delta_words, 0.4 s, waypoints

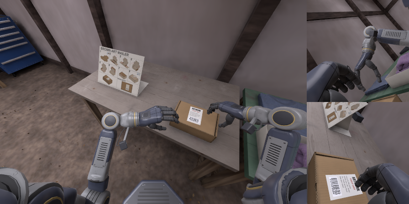R 299 451 297, -13 98 14, -44 -18 88, 60, tips 15 9 124, 21 84 125, 4 84 126, -13 84 121, -27 86 109. L 71 419 245, 76 64 9, -64 77 -7, 60, tips 15 -9 125, 21 -84 125, 4 -84 125, -13 -85 122, -27 -86 109. Base. Head 0 48. Camera 625, 0 74 67, 100 0 0

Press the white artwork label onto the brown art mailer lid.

R right 60 up 28 near 34 tipaway 13 cw 5 tipleft 3 open 1t500500500i500500500m500500500r500500500l500501500 L left 2 near 2 tipaway 0 open 1t500500500i500500500m500500500r500500500l500500500 B500500500 E499500
